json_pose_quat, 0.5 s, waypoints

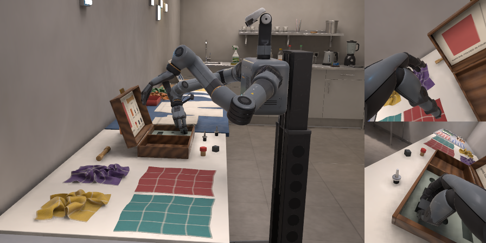R 402 -205 891, -25 5 -97, 15 99 1, 21, tips 17 26 123, 25 64 124, 6 63 123, -14 43 56. L 544 213 1118, 0 0 -100, -100 0 0, 96, tips 17 13 122, 29 -106 123, 6 -107 125, -18 -107 121. Base. Camera 556 1973 1415, -6 -98 -21, -100 6 1
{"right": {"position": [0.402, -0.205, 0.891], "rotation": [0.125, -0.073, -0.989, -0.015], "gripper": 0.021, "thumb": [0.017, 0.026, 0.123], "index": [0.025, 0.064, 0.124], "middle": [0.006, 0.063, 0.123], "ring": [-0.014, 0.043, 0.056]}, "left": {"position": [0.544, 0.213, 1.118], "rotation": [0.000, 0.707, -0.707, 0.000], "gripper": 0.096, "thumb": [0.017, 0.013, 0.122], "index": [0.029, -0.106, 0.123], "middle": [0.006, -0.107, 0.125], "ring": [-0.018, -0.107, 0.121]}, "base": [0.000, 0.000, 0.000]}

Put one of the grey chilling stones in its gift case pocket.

{"right": {"position": [0.401, -0.206, 0.893], "rotation": [0.127, -0.073, -0.989, -0.014], "gripper": 0.006, "thumb": [0.017, 0.039, 0.120], "index": [0.025, 0.058, 0.123], "middle": [0.006, 0.059, 0.123], "ring": [-0.013, 0.043, 0.056]}, "left": {"position": [0.545, 0.213, 1.117]}}
